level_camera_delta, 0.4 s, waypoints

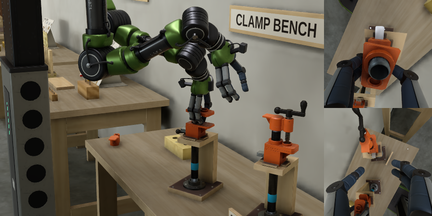R 220 322 1387, 41 91 -11, -56 15 -82, 61, tips 0 -40 146, 12 38 147, -12 38 147. L 132 467 1607, -1 100 0, 58 1 81, 15, tips 0 16 145, 12 -17 146, -12 -16 145. Base. Camera 736, 0 26 97, 100 0 0

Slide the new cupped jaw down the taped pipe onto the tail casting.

R500500500500500500501t500500500i500500500m500500500 L499500502500500500501t500500500i500499499m500499500 B500500500
